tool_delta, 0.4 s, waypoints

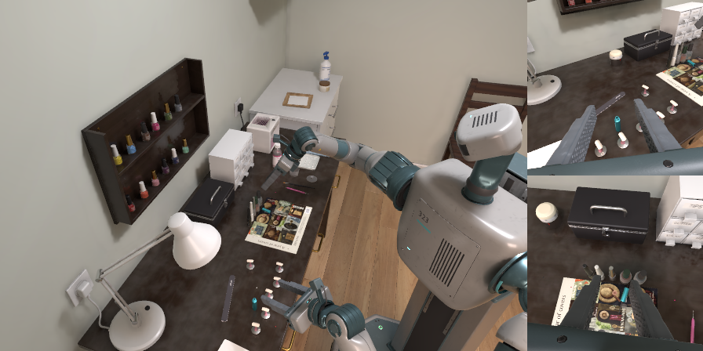R 16 911 1114, -52 85 9, 33 9 94, 45. L 32 910 617, -61 47 64, 70 -6 71, 60. Camera 1094, 0 62 79, 100 0 0

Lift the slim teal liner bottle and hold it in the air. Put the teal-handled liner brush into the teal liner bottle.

R451523537483494509500 L450497569510498501500
